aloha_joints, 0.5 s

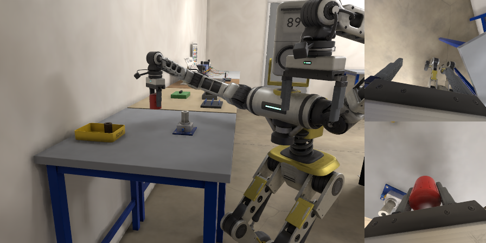R joints 131 76 -106 88 -80 113 -166, 384 -464 109, 1 1 -100, -1 -100 -1, 55. L joints -19 138 38 82 134 -104 22, 401 323 229, 0 0 -100, 0 -100 0, 110. Torso joints 229. Base. Camera 970 675 365, -52 -81 -26, -84 54 0
[-0.327, 2.412, 0.664, 1.425, 2.345, -1.810, 0.377, 1.00, 2.284, 1.321, -1.852, 1.541, -1.401, 1.980, -2.896, 0.50, 0.229, 0.000, 0.000, 0.000]

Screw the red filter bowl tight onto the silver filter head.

[-0.327, 2.410, 0.663, 1.430, 2.344, -1.807, 0.379, 1.00, 2.554, 1.248, -2.010, 1.782, -1.164, 1.997, -2.810, 0.39, 0.230, 0.000, 0.000, 0.000]
